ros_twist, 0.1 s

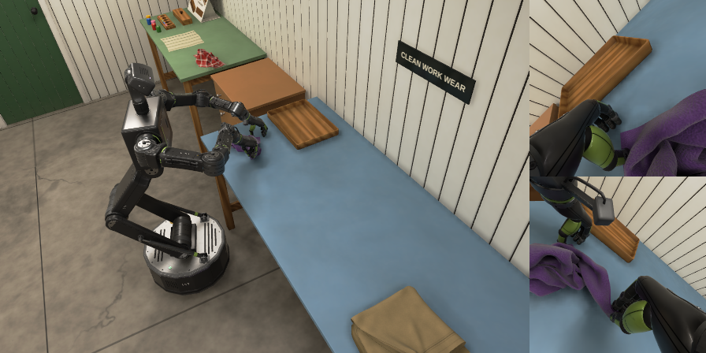R 492 -12 76, 1 0 -100, 95 33 1, 0, tips 14 40 124, 22 50 126, 3 49 125, -13 47 122, -28 49 110. L 553 212 19, -4 0 -100, -98 -19 4, 43, tips 15 -18 124, 21 -76 125, 4 -76 125, -13 -77 122, -28 -79 109. Base. Camera 504 -1697 1419, 2 74 -67, 99 -11 -9

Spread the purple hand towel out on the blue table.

right_twist: {linear: {x: 0.000, y: 0.000, z: 0.000}, angular: {x: 0.00, y: 0.00, z: 0.00}}
right_gripper: {position: 0.000}
right_thumb: {thumb_x: 0.000, thumb_y: 0.000, thumb_z: 0.000}
right_index: {index_x: 0.000, index_y: 0.000, index_z: 0.000}
right_middle: {middle_x: 0.000, middle_y: 0.000, middle_z: 0.000}
right_ring: {ring_x: 0.000, ring_y: 0.000, ring_z: 0.000}
right_little: {little_x: 0.000, little_y: 0.000, little_z: 0.000}
left_twist: {linear: {x: -0.001, y: 0.005, z: -0.022}, angular: {x: 0.00, y: 0.00, z: 0.00}}
left_gripper: {position: 0.044}
left_thumb: {thumb_x: 0.000, thumb_y: 0.000, thumb_z: 0.000}
left_index: {index_x: 0.000, index_y: 0.000, index_z: 0.000}
left_middle: {middle_x: 0.000, middle_y: 0.000, middle_z: 0.000}
left_ring: {ring_x: 0.000, ring_y: 0.000, ring_z: 0.000}
left_little: {little_x: 0.000, little_y: 0.000, little_z: 0.000}
cmd_vel: {linear: {x: 0.000, y: 0.000}, angular: {z: 0.00}}
